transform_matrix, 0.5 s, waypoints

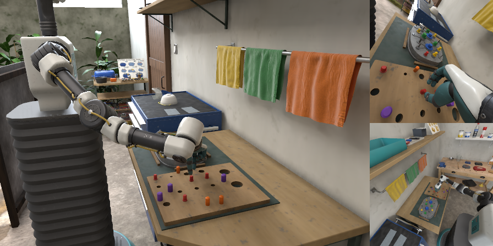R 476 -449 69, 3 6 -100, 40 92 7, 21, tips 15 29 124, 23 64 125, 6 65 126, -10 40 66, -21 39 59. Base. Camera 234 -1315 535, 24 92 -31, 97 -25 -2
matrix: -0.918 0.396 0.029 0.476 0.397 0.916 0.061 -0.449 -0.002 0.067 -0.998 0.069; gripper: 0.021; thumb: 0.015 0.029 0.124; index: 0.023 0.064 0.125; middle: 0.006 0.065 0.126; ring: -0.010 0.040 0.066; little: -0.021 0.039 0.059
base: 0.000 0.000 0.000

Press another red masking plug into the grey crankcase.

matrix: -0.919 0.393 0.028 0.476 0.394 0.917 0.064 -0.448 0.000 0.070 -0.998 0.040; gripper: 0.020; thumb: 0.015 0.031 0.124; index: 0.023 0.062 0.125; middle: 0.006 0.062 0.125; ring: -0.010 0.040 0.065
